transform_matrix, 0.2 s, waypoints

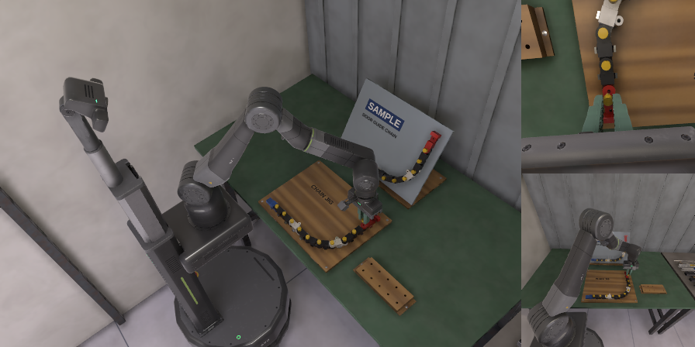R 439 -432 77, 0 0 -100, 0 100 0, 13. Base. Camera -203 -1047 1393, 29 59 -76, 80 -59 -15
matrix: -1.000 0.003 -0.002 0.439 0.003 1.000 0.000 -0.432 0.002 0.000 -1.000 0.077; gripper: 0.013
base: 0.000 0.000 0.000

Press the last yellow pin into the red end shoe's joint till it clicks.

matrix: -1.000 0.011 0.003 0.440 0.011 1.000 0.001 -0.431 -0.003 0.001 -1.000 0.071; gripper: 0.007
base: 0.001 0.000 0.000
